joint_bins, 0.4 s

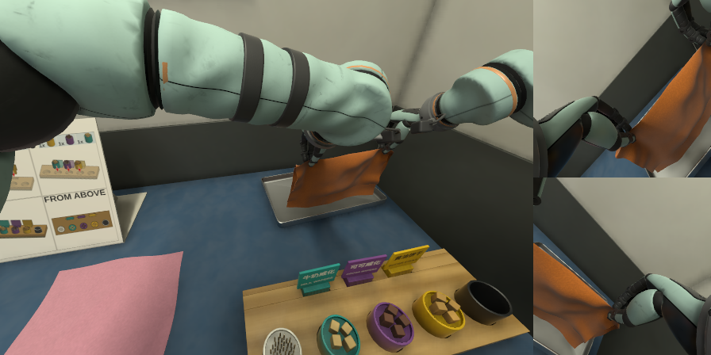R joints 123 79 -90 93 -112 58 -159, 684 -247 189, 20 5 -98, 96 21 20, 0, tips 16 30 105, 17 42 103, 4 41 101. L joints 147 27 -106 79 109 -87 121, 625 -64 189, 19 4 -98, -96 -21 -20, 0, tips 15 -31 105, 18 -43 103, 4 -41 101. Torso joints 104. Base. Camera 265 4 411, 79 6 -61, 6 -100 -2

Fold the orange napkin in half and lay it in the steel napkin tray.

109 121 126 129 114 109 147 0 128 128 128 128 128 128 128 128 128 113 124 121 133 108 140 139 0 128 128 128 128 128 128 128 128 128 128 128 128 128
